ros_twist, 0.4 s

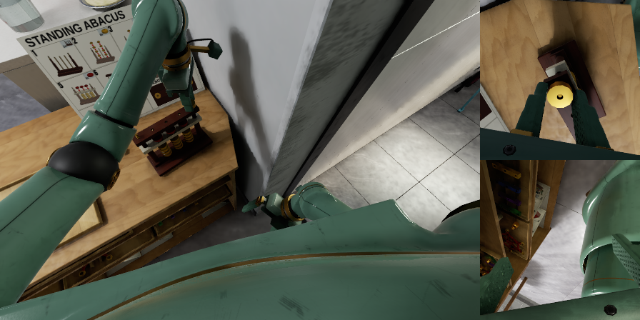R 238 -107 676, 9 56 -82, -63 -61 -48, 110. L 539 18 916, 0 0 -100, -97 24 0, 28. Camera 139 -17 1323, 44 -11 -89, -25 -97 0

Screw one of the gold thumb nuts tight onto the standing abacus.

right_twist: {linear: {x: 0.000, y: 0.000, z: 0.000}, angular: {x: 0.00, y: 0.00, z: 0.00}}
right_gripper: {position: 0.110}
left_twist: {linear: {x: -0.001, y: 0.001, z: 0.000}, angular: {x: 0.00, y: 0.00, z: 0.08}}
left_gripper: {position: 0.038}
